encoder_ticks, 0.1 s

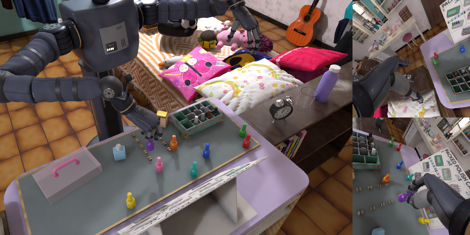R joints 95 53 -94 106 81 -54 20, 565 -168 163, 1 1 -100, 81 59 1, 6, tips 15 37 124, 24 57 125, 7 60 125, -10 43 56, -22 42 51. L joints 91 57 -55 102 72 -97 38, 553 302 339, 0 0 -100, -100 0 0, 96, tips 15 12 123, 21 -106 124, 4 -106 125, -13 -107 122, -28 -104 102. Torso joints 682. Base. Camera 1075 -532 831, -53 51 -68, 67 74 3
3128,2652,982,3250,2967,1439,2278,6,15,37,124,24,57,125,7,60,125,-10,43,56,-22,42,51,3080,2695,1421,3210,2868,944,2482,96,15,12,123,21,-106,124,4,-106,125,-13,-107,122,-28,-104,102,682,0,0,2048

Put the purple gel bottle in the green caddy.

3132,2587,973,3276,2909,1434,2377,0,16,44,122,23,53,124,6,56,124,-11,44,55,-22,42,51,3077,2697,1421,3212,2868,947,2483,96,15,12,123,21,-106,124,4,-106,125,-13,-107,122,-28,-104,102,683,0,0,2048
